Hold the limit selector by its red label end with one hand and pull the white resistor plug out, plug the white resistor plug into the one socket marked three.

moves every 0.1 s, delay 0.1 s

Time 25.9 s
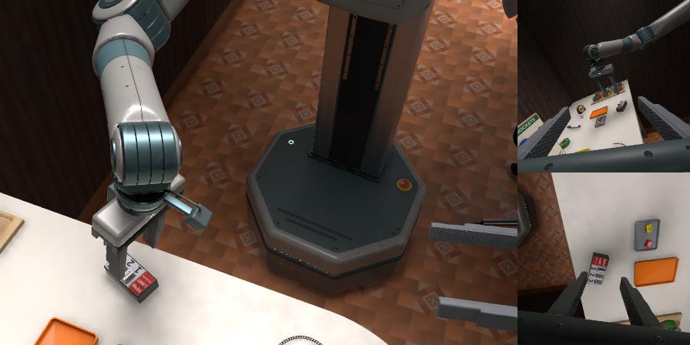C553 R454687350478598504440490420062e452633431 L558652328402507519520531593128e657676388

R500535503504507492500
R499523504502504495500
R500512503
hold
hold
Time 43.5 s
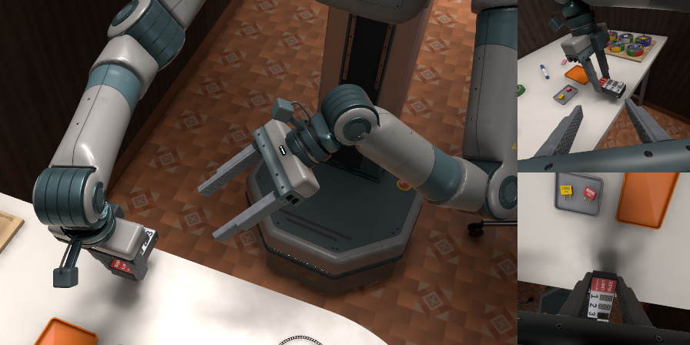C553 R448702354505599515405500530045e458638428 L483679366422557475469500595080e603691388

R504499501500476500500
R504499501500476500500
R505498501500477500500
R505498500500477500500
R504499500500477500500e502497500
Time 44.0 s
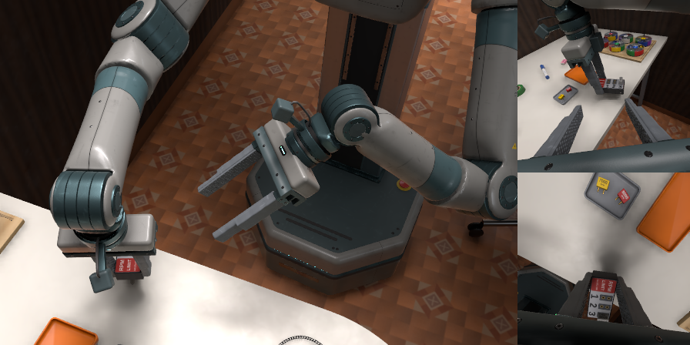C553 R449702353499599516400500494045e460638428 L483679366422557475469500595080e603691388

R504499500500477500500e501498500
R503498500500477500500e501499501
R504498500500477499500
R504498500500476499500
R505499500500476500500
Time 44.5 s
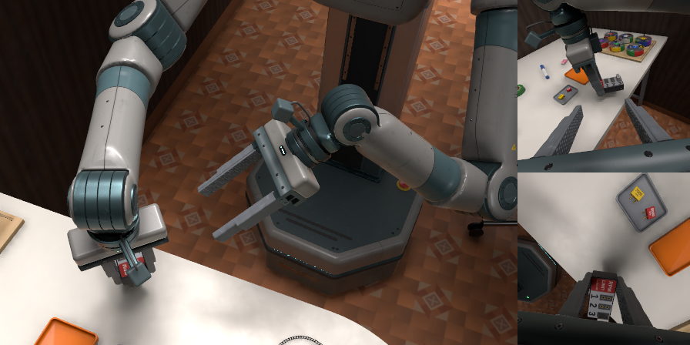C553 R451702353494599515408500460045e458639428 L483679366422557475469500595080e603691388

R504501500500476500500
R504508500500477500500
R504516500500479500500
R503524500500485500500
R501527501
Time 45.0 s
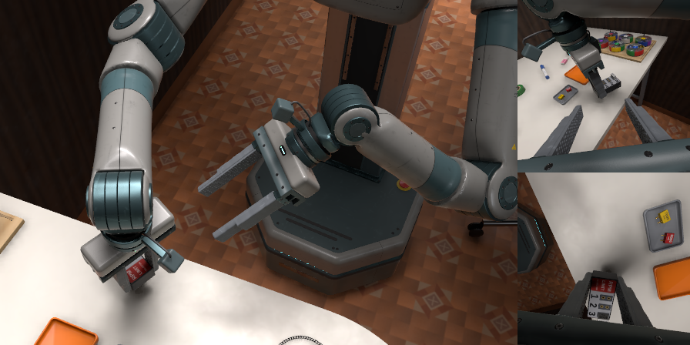C553 R453704352489599512428500430045e457641429 L483679366422557475469500595080e603691388

R501523501
R501515502
R501507501
R500503502
hold
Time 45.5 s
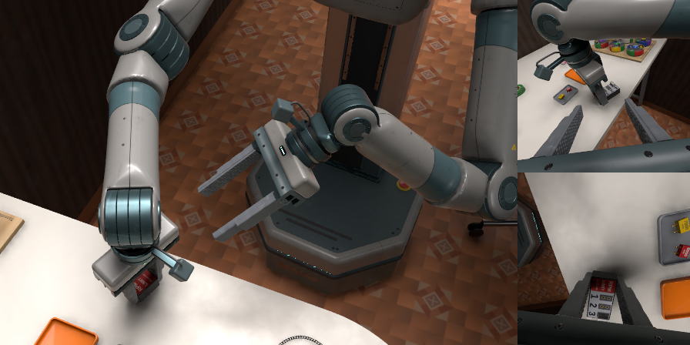C553 R453713351488599511433500426045e459646430 L483679366422557475469500595080e603691388

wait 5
L500499502
hold
hold
R500499502500500500517
hold
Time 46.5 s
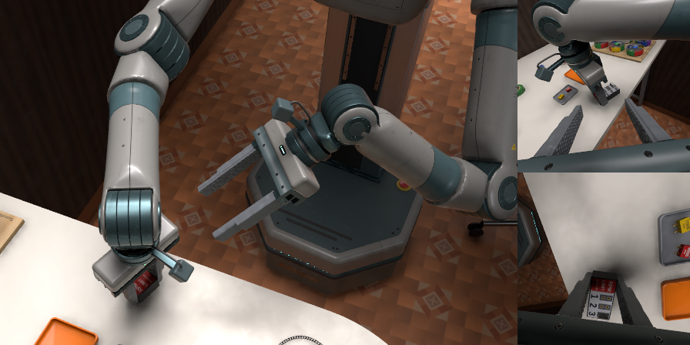C553 R453714352488599511433500426046e459646430 L483679366422557475469500595080e603691388

hold
hold
R501495501
R502488500
R503477499
R504466499
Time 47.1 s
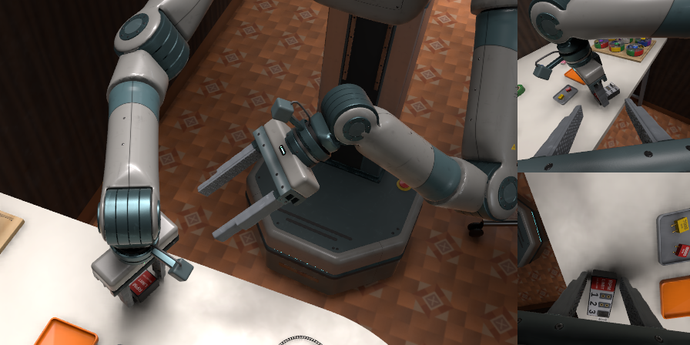C553 R453712351488599511433500426062e459645430 L483679366422557475469500595080e603691388

R504458499499500500518e499476495
R503456499
R502457500500500500500 L500499501
R502460501
R502465501
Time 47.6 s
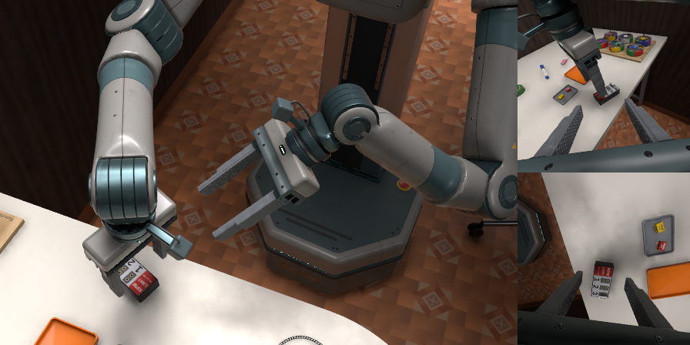C553 R454695350488599510433500426080e457637429 L483679366422557475469500595080e603691388

R502472501
R501481501
hold
R500496502
hold
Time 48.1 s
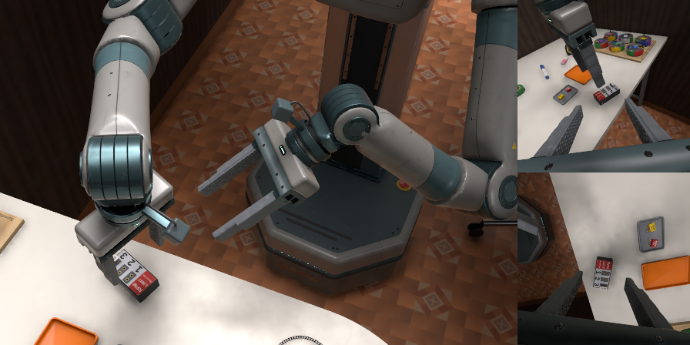C553 R454686350488599511433500426080e458631427 L483679366422557475469500595080e603691388

hold
hold
hold
hold
hold
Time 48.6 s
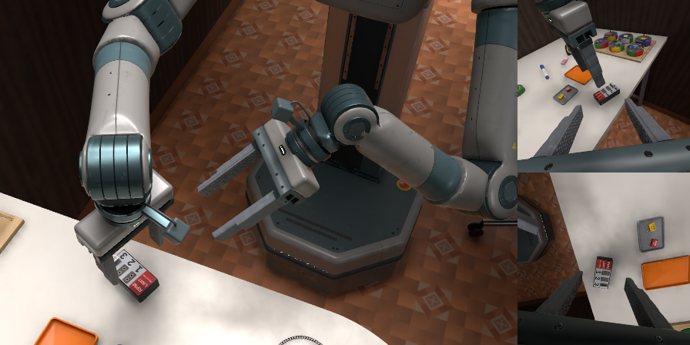C553 R454686350488599511433500426080e458630427 L483679366422557475469500595080e603691388

hold
hold
hold
hold
hold
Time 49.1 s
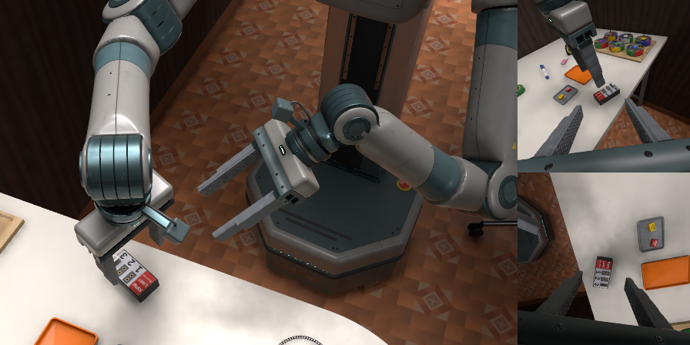C553 R454686350488599511433500426080e458630427 L483679366422557475469500595080e603691388

done
